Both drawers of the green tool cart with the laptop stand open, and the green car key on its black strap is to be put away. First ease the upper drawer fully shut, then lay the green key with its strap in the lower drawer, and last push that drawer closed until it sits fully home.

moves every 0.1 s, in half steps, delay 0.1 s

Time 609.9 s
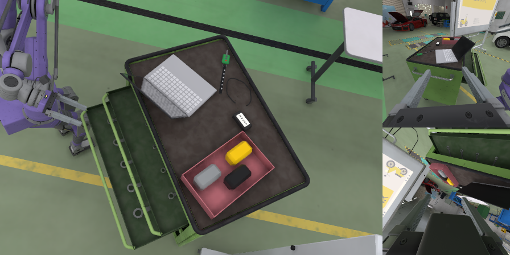C564 R437758376590540483498542591080e375746489 L444761566559531426424490435080e345730529

hold
R500494500 L500492500
R502480501e504478502 L502476501e502478501
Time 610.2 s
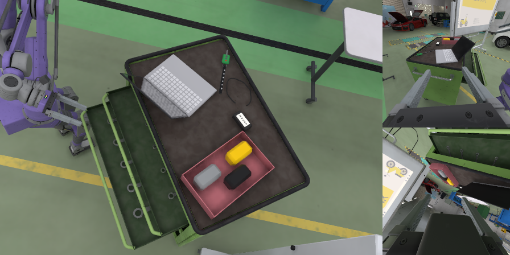C564 R437757376590540483498542591080e375746489 L444760566559531426424490435080e345730529

R502462501e510454502 L504460502e504454502
R506452502501500498500e516440503 L505450504501500498500e504440502
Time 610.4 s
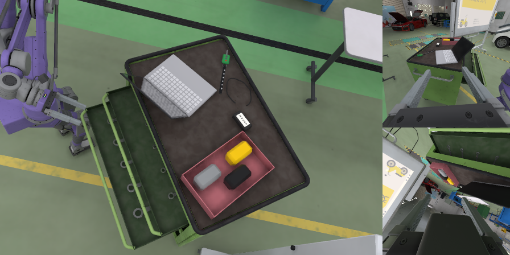C564 R437754375590539483499542591080e375745489 L444756565559531426424490435080e345729529

R505456504e518442504 L505456504e503442499
R500464500e521444502 L500464500e503444499
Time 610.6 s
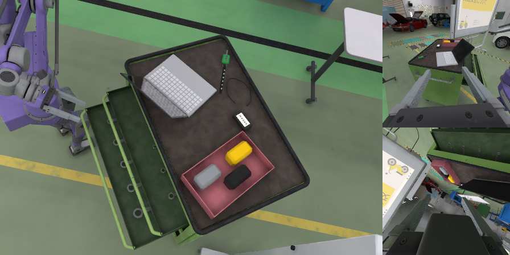C564 R438747376591539483499542591080e378735490 L445749566560531426424491435080e346719529

R494478498499500502500e521448502 L495480496499500502500e503452499
R496492498 L495500496
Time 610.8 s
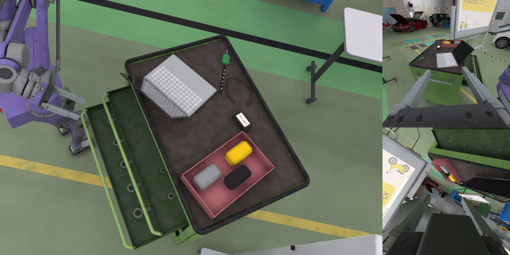C564 R437745376591539483499542591080e381729490 L444746566560531426424491435080e346713529

hold
hold
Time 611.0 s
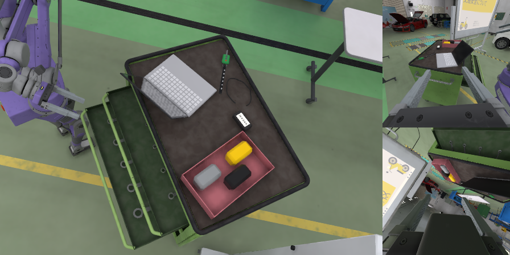C564 R438745376590540483498542591080e381728490 L445748566559531426425490435080e346712529

R493498495
hold
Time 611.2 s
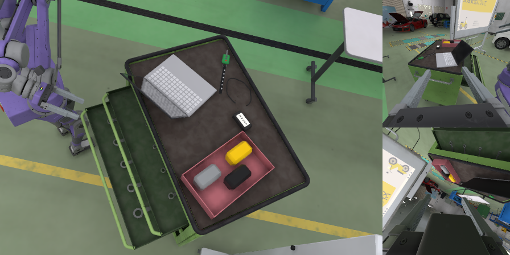C564 R437745375590539483498542591080e381729490 L444748565559531426424490435080e346713529

R506502501
R506510496501500503500
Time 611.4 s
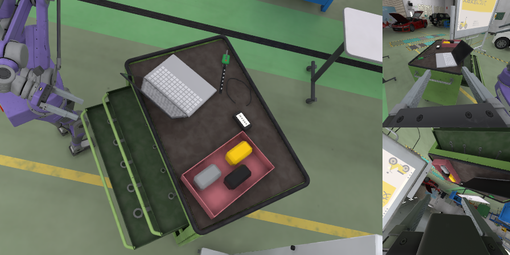C564 R437745375590539483498542591080e381729490 L444747565560531426424490435080e346713529

R506524487503502503494
R510540478505502504500
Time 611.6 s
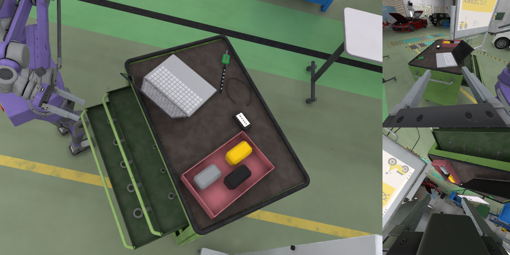C564 R438747374590541483499541591080e380727489 L444748566559531426424490435080e346713529

R516556474507502505487
R521572466508504508500
